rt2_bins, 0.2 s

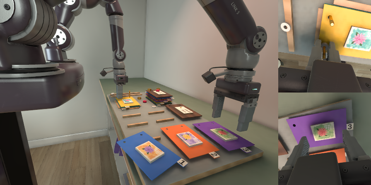R 567 -269 84, 1 0 -100, -6 -100 0, 75. L 323 187 47, -1 0 -100, -1 -100 0, 16. Base. Camera 185 -514 261, 33 91 -26, 94 -34 3

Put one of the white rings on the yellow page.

0 128 128 128 128 128 128 52 128 127 127 128 128 128 217 128 128 128
